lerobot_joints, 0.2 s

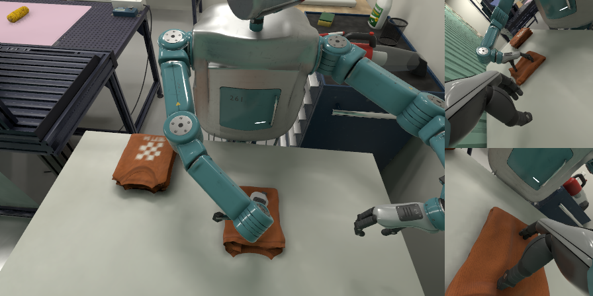R joints 86 -6 -86 39 110 -97 -114, 482 20 26, 0 0 -100, -94 35 0, 96, tips 15 -12 123, 21 106 124, 4 106 125. L joints 90 46 -67 63 113 -92 -78, 561 301 152, 0 0 -100, 9 100 0, 42, tips 15 -18 125, 22 -76 125, 4 -75 125. Torso joints 243. Base. Camera 820 -66 751, -64 -2 -77, -5 100 1
{"right_j1.pos": 85.8, "right_j2.pos": -6.1, "right_j3.pos": -86.3, "right_j4.pos": 39.3, "right_j5.pos": 110.2, "right_j6.pos": -97.2, "right_j7.pos": -113.6, "right_grip.pos": 100, "right_thumb_x.pos": 15.2, "right_thumb_y.pos": -12.0, "right_thumb_z.pos": 122.8, "right_index_x.pos": 21.4, "right_index_y.pos": 105.9, "right_index_z.pos": 124.2, "right_middle_x.pos": 4.0, "right_middle_y.pos": 106.4, "right_middle_z.pos": 125.4, "left_j1.pos": 89.6, "left_j2.pos": 46.4, "left_j3.pos": -67.4, "left_j4.pos": 62.5, "left_j5.pos": 113.0, "left_j6.pos": -92.5, "left_j7.pos": -77.6, "left_grip.pos": 44, "left_thumb_x.pos": 15.0, "left_thumb_y.pos": -18.3, "left_thumb_z.pos": 124.6, "left_index_x.pos": 21.5, "left_index_y.pos": -75.6, "left_index_z.pos": 125.0, "left_middle_x.pos": 4.3, "left_middle_y.pos": -75.3, "left_middle_z.pos": 125.1, "t1.pos": 242.8, "forward.pos": 0.0, "left.pos": 0.0, "turn_left.pos": 0.0}

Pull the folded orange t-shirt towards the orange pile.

{"right_j1.pos": 85.5, "right_j2.pos": -6.3, "right_j3.pos": -86.4, "right_j4.pos": 38.9, "right_j5.pos": 110.0, "right_j6.pos": -97.0, "right_j7.pos": -113.9, "right_grip.pos": 99, "right_thumb_x.pos": 15.2, "right_thumb_y.pos": -12.0, "right_thumb_z.pos": 123.7, "right_index_x.pos": 21.3, "right_index_y.pos": 105.6, "right_index_z.pos": 124.7, "right_middle_x.pos": 4.1, "right_middle_y.pos": 106.5, "right_middle_z.pos": 125.4, "left_j1.pos": 89.6, "left_j2.pos": 46.4, "left_j3.pos": -67.4, "left_j4.pos": 62.5, "left_j5.pos": 113.0, "left_j6.pos": -92.5, "left_j7.pos": -77.6, "left_grip.pos": 44, "left_thumb_x.pos": 15.0, "left_thumb_y.pos": -18.4, "left_thumb_z.pos": 123.8, "left_index_x.pos": 21.6, "left_index_y.pos": -75.6, "left_index_z.pos": 124.9, "left_middle_x.pos": 4.4, "left_middle_y.pos": -75.2, "left_middle_z.pos": 125.1, "t1.pos": 242.8, "forward.pos": 0.0, "left.pos": -0.1, "turn_left.pos": 0.0}
